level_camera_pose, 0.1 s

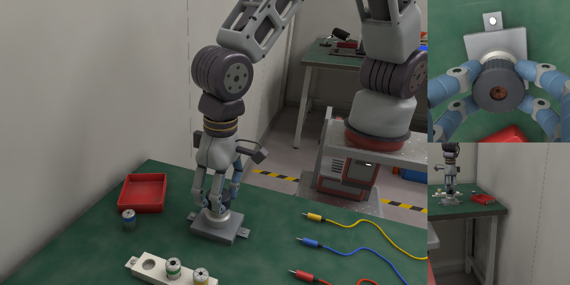R 15 375 461, 0 100 0, -48 0 -88, 29, tips 20 -22 145, 18 23 145, -18 23 145, -18 -23 146. Base. Camera 1213, 1 48 88, 100 -1 0
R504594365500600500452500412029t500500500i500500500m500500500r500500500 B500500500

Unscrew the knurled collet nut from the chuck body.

R503594365500600500500500400014t498531484i500455473m500454472r500546472
